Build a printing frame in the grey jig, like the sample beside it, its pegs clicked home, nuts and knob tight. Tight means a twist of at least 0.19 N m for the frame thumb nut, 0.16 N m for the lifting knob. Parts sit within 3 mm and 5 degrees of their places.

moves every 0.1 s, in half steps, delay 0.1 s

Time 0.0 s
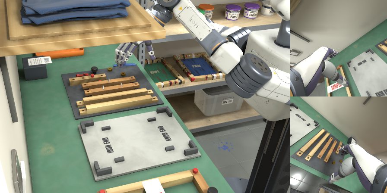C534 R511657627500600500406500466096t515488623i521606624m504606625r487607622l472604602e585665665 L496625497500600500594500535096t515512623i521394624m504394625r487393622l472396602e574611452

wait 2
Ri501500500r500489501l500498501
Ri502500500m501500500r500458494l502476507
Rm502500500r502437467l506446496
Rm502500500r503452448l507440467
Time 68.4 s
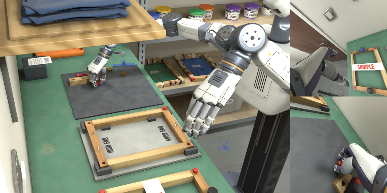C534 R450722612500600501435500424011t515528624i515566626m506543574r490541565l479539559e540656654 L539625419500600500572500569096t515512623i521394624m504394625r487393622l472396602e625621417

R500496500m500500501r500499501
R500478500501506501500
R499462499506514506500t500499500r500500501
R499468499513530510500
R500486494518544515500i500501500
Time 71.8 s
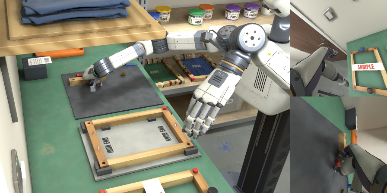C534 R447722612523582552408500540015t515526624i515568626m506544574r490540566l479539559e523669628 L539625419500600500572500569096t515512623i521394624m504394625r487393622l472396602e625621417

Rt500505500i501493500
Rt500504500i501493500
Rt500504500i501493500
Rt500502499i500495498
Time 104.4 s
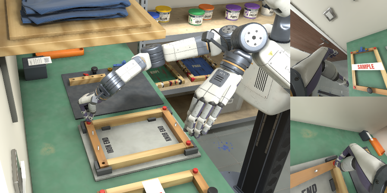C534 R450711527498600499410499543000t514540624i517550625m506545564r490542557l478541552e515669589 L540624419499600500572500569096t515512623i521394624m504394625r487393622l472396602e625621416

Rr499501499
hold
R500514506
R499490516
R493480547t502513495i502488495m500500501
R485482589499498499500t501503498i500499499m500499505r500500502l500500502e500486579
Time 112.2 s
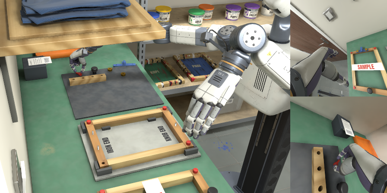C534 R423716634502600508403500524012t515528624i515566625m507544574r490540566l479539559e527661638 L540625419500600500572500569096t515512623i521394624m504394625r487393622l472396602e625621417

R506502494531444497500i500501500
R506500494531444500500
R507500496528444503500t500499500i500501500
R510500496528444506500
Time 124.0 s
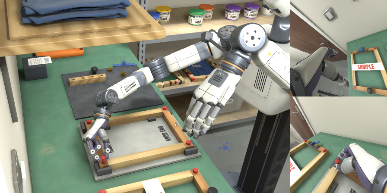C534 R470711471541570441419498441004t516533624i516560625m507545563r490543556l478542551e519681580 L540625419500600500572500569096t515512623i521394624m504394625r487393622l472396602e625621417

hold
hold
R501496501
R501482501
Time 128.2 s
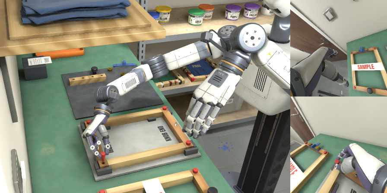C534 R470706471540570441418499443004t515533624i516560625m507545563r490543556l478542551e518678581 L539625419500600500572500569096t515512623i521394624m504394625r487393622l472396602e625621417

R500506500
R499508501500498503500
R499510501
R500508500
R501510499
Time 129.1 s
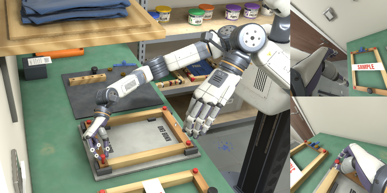C534 R470709472540570441419498442004t515533624i516560625m507545563r490543556l478542551e519679581 L539625419500600500572500569096t515512623i521394624m504394625r487393622l472396602e625621417

R500514500
R500514500
R500516500
R500516500
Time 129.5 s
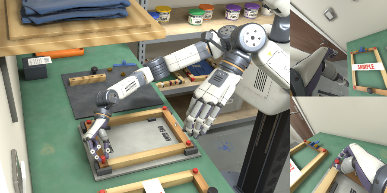C534 R470711471540570441419498442004t516533624i516560625m507545563r490543556l478542551e519680580 L540625419500600500572500569096t515512623i521394624m504394625r487393622l472396602e625621417

hold
hold
R500508500
R500504500t499511497i502490497
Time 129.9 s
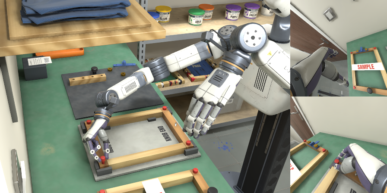C534 R470711471540570441419497442004t517533624i516560625m507545563r490543556l478542551e519681580 L540625419500600500572500569096t515512623i521394624m504394625r487393622l472396602e625621417

R500504500t500504499i501496499
Rt500499500i500501500
Rt500497500i499503500
Rt500495500i499505500
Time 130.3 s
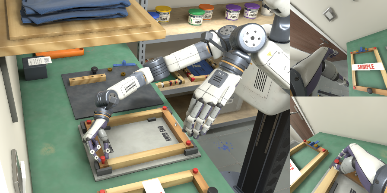C534 R470711471540570441419498442006t517532624i516562625m507545563r490543556l478542551e519680580 L540625419500600500572500569096t515512623i521394624m504394625r487393622l472396602e625621417

Rt499494500i499505500m500498503r500498503l501498502
Rt499496500m500497505r500499503l500499503
Rm499500506r500498506l501498506
Rt499500500m499500504r500499504l500499503
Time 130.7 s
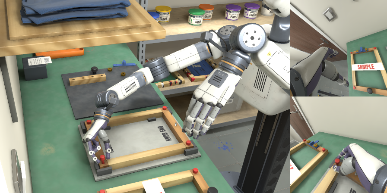C534 R470712472540570441419498442014t516526624i515567625m507543566r490542559l478540553e519681580 L539625419500600500572500569096t515512623i521394624m504394625r487393622l472396602e625621417

Rr500500503
Rm500500502r500500502l500500502
Rm500500502r500500502
Rm500500502r500500502
Rm500500502l501500502
R500486500m500500502r500499501
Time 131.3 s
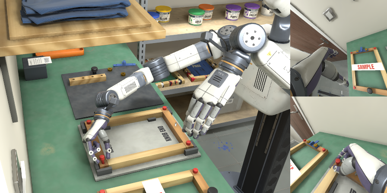C534 R470711471540570441419498442014t515526624i515568626m506543571r490541565l478539558e519681580 L539625419500600500572500569096t515512623i521394624m504394625r487393622l472396602e625621417

R500462500503504503500m500500502r500499501
R503454500514512508500m500501502e480458517
R506466497530526515500
R507484496540536520500t500499500
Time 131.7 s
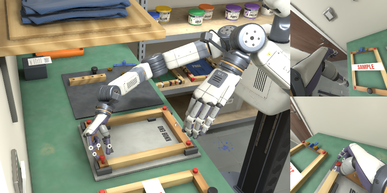C534 R470705472534576444415499447014t515526624i515568626m506543573r490540566l479539560e518677582 L539625419500600500572500569096t515512623i521394624m504394625r487393622l472396602e625621416

R506488494544540518500
R503490494545542517500i500501500
R501490493548542514500t500499500
R499492493547540510500t500499500
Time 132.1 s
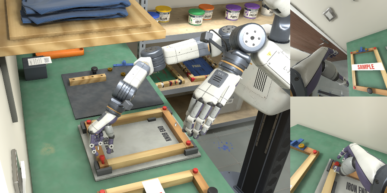C534 R470704471510593464404499472016t515525624i515569626m506543574r490540566l479539560e515666577 L539625419500600500572500569096t515512623i521394624m504394625r487393622l472396602e625621417

R499492493545538505500
R500494494541534501500
R503496494534528500500
R501498496523518500500
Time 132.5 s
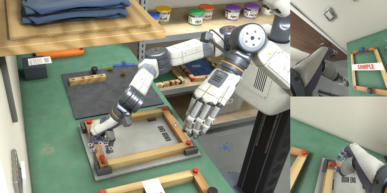C534 R469702471501600492400500497017t515525624i515569626m506543574r490540566l479539560e519658558 L539625419500600500572500569096t515512623i521394624m504394625r487393622l472396602e625621417

R501498499511508500500
hold
hold
R500502500500500500500
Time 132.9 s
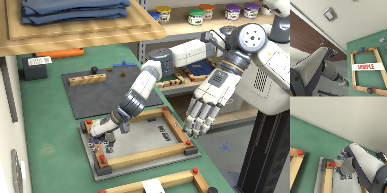C534 R469702471500600499400500503017t515525624i515569626m506543574r490540566l479539560e522656550 L539625419500600500572500569096t515512623i521394624m504394625r487393622l472396602e625621417

hold
hold
hold
hold
R499506501494502492500
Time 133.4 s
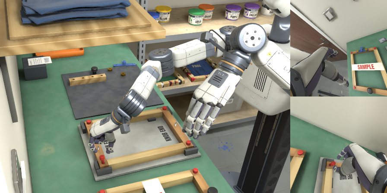C534 R469702471500600499400500503017t515525624i515569626m506543574r490540566l479539560e522656550 L539625419500600500572500569096t515512623i521394624m504394625r487393622l472396602e625621417

R496512501490502484500
R493518504487500482500
R494520506487500485500
R497524503491500489500
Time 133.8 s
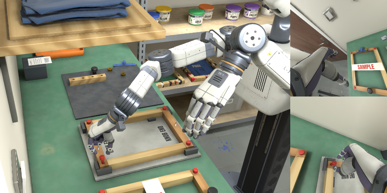C534 R469704471508599494400509503017t515525624i515569626m506543574r490540566l479539560e522657551 L539625419500600500572500569096t515512623i521394624m504394625r487393622l472396602e625621417

R501526499
R503518497499500499500
R501508499
hold
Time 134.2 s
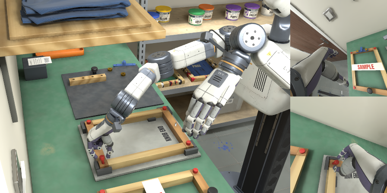C534 R469709471514599490401514503017t515525624i515569626m506543574r490540566l479539560e522660552 L539625419500600500572500569096t515512623i521394624m504394625r487393622l472396602e625621417

Rt500505500i500494500
hold
Rt500505500i500494500
Rt500504500i501494500
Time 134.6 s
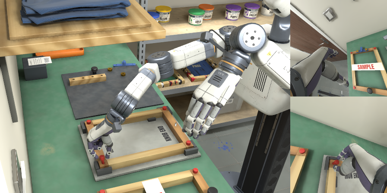C534 R469709471514599490401514503011t515528624i515565626m506543574r490540566l479539560e522660552 L539625419500600500572500569096t515512623i521394624m504394625r487393622l472396602e625621417

Rt500504500i501494500
Rt500504500i501494500
Rt500503499i500496499
Rt501509497i501491496m500500498r500500498l500500498
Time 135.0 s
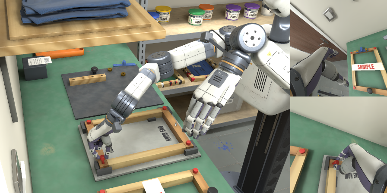C534 R469709471513599490401514503006t515531625i516560626m506543574r490540566l479539560e522660552 L539625419500600500572500569096t515512623i521394624m504394625r487393622l472396602e625621417

Rt501514495i502486494m500500497r500500497
Rt501515495m500500497r500500497l501500497
Ri502486495m500500497r500500497
Rt502514496m500500497r500500497l501501498
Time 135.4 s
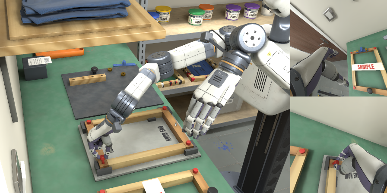C534 R469709471514599490401514503004t515532624i516559625m506544571r490540563l479539557e522660552 L539625419500600500572500569096t515512623i521394624m504394625r487393622l472396602e625621417

Rm500500497r500500497l501500498
Rm500500497r500500497l500500498
hold
Rm500500497r500501497l500500498
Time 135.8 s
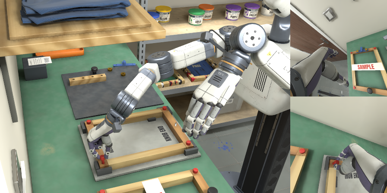C534 R469709471514599490401514503005t515532624i516559625m507544567r490540559l479540554e522660552 L539625419500600500572500569096t515512623i521394624m504394625r487393622l472396602e625621417

R501500499503500503500
R506498494509500511500m500500497l500501498
R508498491514500517500
R511498491516500518500m500501498r500501499l500501499
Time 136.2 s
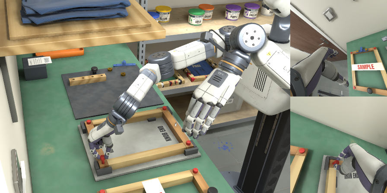C534 R470709471509599493400509503005t515532624i516559625m507544564r490541557l478540552e522660552 L539625419500600500572500569096t515512623i521394624m504394625r487393622l472396602e625621417

R508502494513500515500
R503506497
R500510500r499502499l500501499e500496497
R500510500
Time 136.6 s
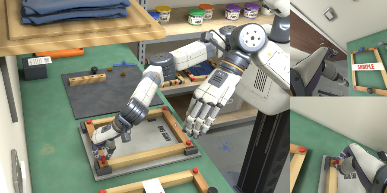C534 R471709470500600500400500504005t515532624i516559625m507545563r490542556l478541551e524659548 L540625419500600500572500569096t515512623i521394624m504394625r487393622l472396602e625621417

R500510500
R500512500
R500514500
hold
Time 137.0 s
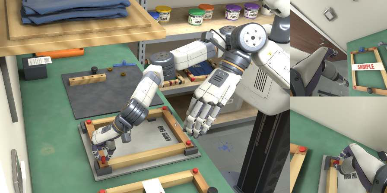C534 R471710470500600500400500504005t515532624i516559625m507545563r490543555l478542550e523659548 L540625419500600500572500569096t515512623i521394624m504394625r487393622l472396602e625621417

hold
R500514500t502518494i503483494r500500501l501500501
R500518500t503529488i505473487m500500501r500499501
R500522500t505535484i507467483
R499524501i507467482
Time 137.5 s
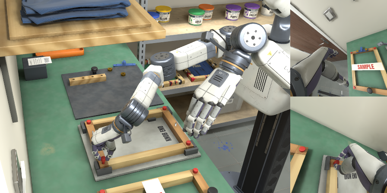C534 R471710470500600500400500504004t515533624i516559625m507545563r490543556l478542551e524659548 L540625419500600500572500569096t515512623i521394624m504394625r487393622l472396602e625621417

R500518500r500501499
R501518501m500500499
R500520500
hold
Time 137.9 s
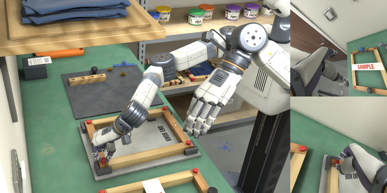C534 R471711470499600500400499504003t515533624i516559625m507545563r490543556l478542551e524660548 L540624419500600500572500569096t515512623i521394624m504394625r487393622l472396602e625621417

hold
hold
R500522503
R500526503
R499528501
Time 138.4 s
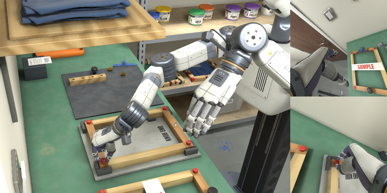C534 R471712470499600500400499504003t515533624i516559625m507545563r490543556l478542551e524660548 L540624419500600500572500569096t515512623i521394624m504394625r487393622l472396602e625621417

R499532501
R499534501
R499538501
R499540501
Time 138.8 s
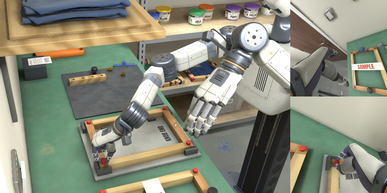C534 R471712470499600500400499503003t515534624i516559625m507545563r490543556l478542551e524660548 L540624419499600500572501569096t515512623i521394624m504394625r487393622l472396602e625621417

R500542503
hold
hold
R499520501t502518494i503482493
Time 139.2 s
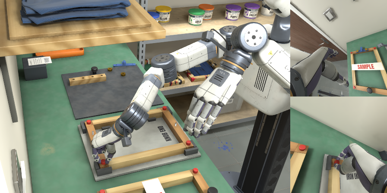C534 R471714470499600499400499504003t515533624i516559625m507545563r490543556l478542551e524661548 L540624419499600500572501569096t515512623i521394624m504394625r487393622l472396602e625621417

R500510500t500499500i500499500
R499500501t500498500i500502500
R500492500t500496500i499504500
R501492501t501495500i500506500m500500502r500499502l500499501
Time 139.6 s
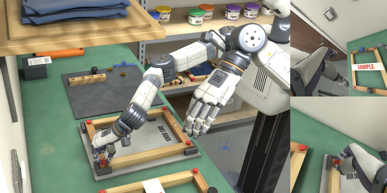C534 R470713470500600500400500504007t514530624i516561625m507545563r490543556l478542551e524661548 L539625419500600500572500569096t515512623i521394624m504394625r487393622l472396602e625621417

R501494501t501495500i500506500m500497504r500498505l500500503
Rt500497500i500504500m500500505r500499504l500499504
Rm499500506r500497504
Rt500501500m499500506r500498504l501497504
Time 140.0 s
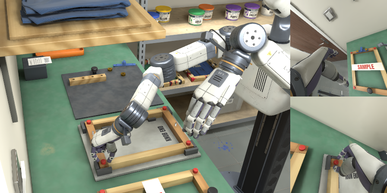C534 R471712470500600500400500504015t515526624i515567625m507544567r490542560l478541555e524660548 L540625419500600500572500569096t515512623i521394624m504394625r487393622l472396602e625621417

Rm500500505l501498503
R500496500m500500503r500500502l501499503
R500474500m500500502r500500502
R500450500
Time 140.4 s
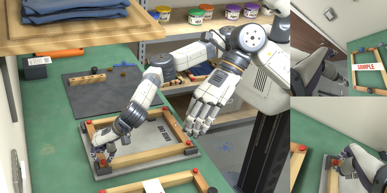C534 R471712470500600500400500504014t515527624i515568625m506543573r490540564l479539559e524660548 L539625419500600500572500569096t515512623i521394624m504394625r487393622l472396602e625621417

R500442500r500501501
R500452500
R501472499
hold
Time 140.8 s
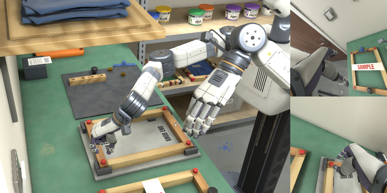C534 R471701470500600500400500504014t515527624i515568625m506543574r490540566l479539559e523656549 L540625419500600500572500569096t515512623i521394624m504394625r487393622l472396602e625621417

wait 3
Rt500499501i500502501m500500502
Rt500491502i501511502m499501512
Rt500477502i501523502m498514534
Rt500468499i504528499m498544546
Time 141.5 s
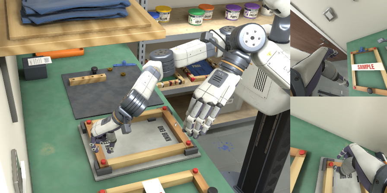C534 R471701470500600500400500504019t515524625i516572627m506543578r490540566l479539559e523655549 L539625419500600500572500569096t515512623i521394624m504394625r487393622l472396602e625621417

Rt500472497i507523497m499557535
Rt500483497i507515497m502546514
Rm502524501
hold
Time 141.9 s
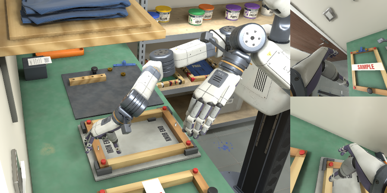C534 R471701470500600500400500504096t515490624i522604625m505598626r490540566l479539559e523655549 L539625419500600500572500569096t515512623i521394624m504394625r487393622l472396602e625621417

hold
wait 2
R499496501t500502500i500499500m500498500
R499476510t500501500i500501499m500499500
R497458528t500510501i500495500m500494500e480476534
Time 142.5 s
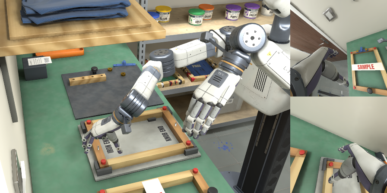C534 R471701470500600500400500504096t515489623i524603625m506606625r490540566l479539559e523655549 L539625419500600500572500569096t515512623i521394624m504394625r487393622l472396602e625621417

R495468568t500517501i500491499m501487500
R492494608497498500500t500515501i500493499m501487500
R489512630496496499500t500513500i500495498m500487500
R489514633t500514500i500491499m500488500
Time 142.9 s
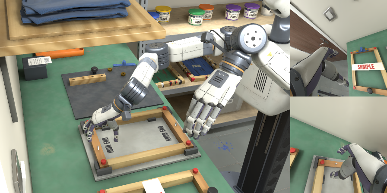C534 R470695482500600500400500503074t515504624i523592626m507594625r490540566l479539559e516654563 L540625419500600500572500569096t515512623i521394624m504394625r487393622l472396602e625621417

R492512633499496499500t500513500i500489500m500488500e484510639
R494510629499496499500t500511500i500488500m500488500e495504633
R491510632t500509500i500488500m500488500e506502636
R491512632497498497500t500509500i500488500m500488500e516504629
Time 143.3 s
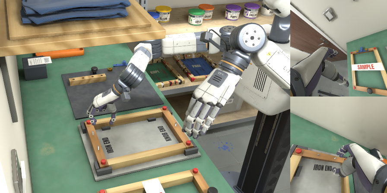C534 R468698509500600498400500500045t515519624i523580625m506579625r490540566l479539559e512657592 L539625419500600500572500569096t515512623i521394624m504394625r487393622l472396602e625621417

R491512632497498497500t500501500m500497500e526502627
R492512630499496499500t501507498i500496499m500496499r500500499e534498621
R494510629499496499500t500503500i500496500m500496500r500500501e543492619
R496510629t501510498i500495499m500494499r500500499
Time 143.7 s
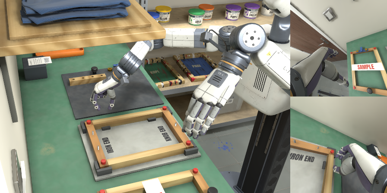C534 R465700536501600496400501498028t515526624i523568625m506569625r490540565l479539559e517657618 L539625419500600500572500569096t515512623i521394624m504394625r487393622l472396602e625621417

R499510629499498499500t502522493i499488497m499489496r500500497l500501498
R502512629497496500500t500503500i500498500m500498500r500500501l500501500
R503510630t499490503i501503502m500503502r500500502l500500501
R506510630499498499500
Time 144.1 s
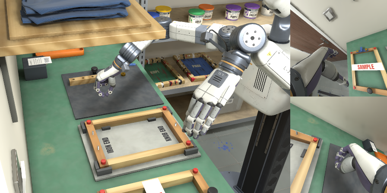C534 R465702562501600494400501496002t517542620i523560623m506560623r490540564l479539558e528655641 L539625419500600500572500569096t515512623i521394624m504394625r487393622l472396602e625621417

R510510629497498497500m500503501
R513512629497496497500i500501500
R516510629497496500500
R518510630
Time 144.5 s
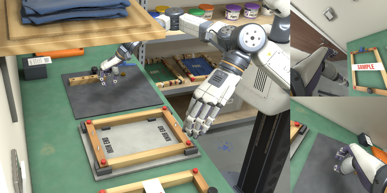C534 R467704589503600493400502494022t515528625i524565626m506565625r490540566l479539560e544649658 L539625419500600500572500569096t515512623i521394624m504394625r487393622l472396602e625621417

R520510630499498499500
R522512629499498499500
R522512629497498500500e574470531
R522510626497496500500e568480525
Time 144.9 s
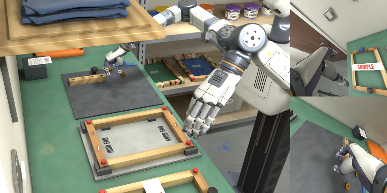C534 R471707615503600492400502492022t515528625i524565626m506565625r490540566l479539560e561640668 L539625419500600500572500569096t515512623i521394624m504394625r487393622l472396602e625621417

R522510629
R523510630499498499500
R522510629499498499500
R522510626499496499500
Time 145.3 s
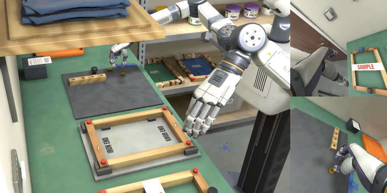C534 R475709642503599490401502490022t515528625i524565626m506565625r490540566l479539560e573636672 L540625419500600500572500569096t515512623i521394624m504394625r487393622l472396602e625621416

R519510617499496499500
R519510606499496499500
R513516575
R507520544
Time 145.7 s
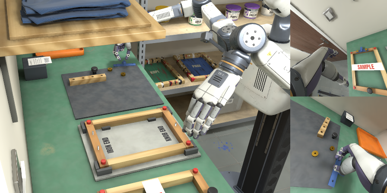C534 R479711666505599488401503488022t515528625i524565626m506565625r490540566l479539560e578638673 L539625419500600500572500569096t515512623i521394624m504394625r487393622l472396602e625621416

R503516520
R501506507500500500500
hold
R500500500
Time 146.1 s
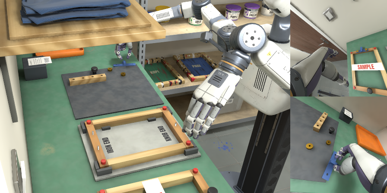C534 R480714672505599488401503488022t515528625i524565626m506565625r490540566l479539560e578640674 L539625419500600500572500569096t515512623i521394624m504394625r487393622l472396602e625621416

hold
hold
hold
R500516497
R499530496499500501500
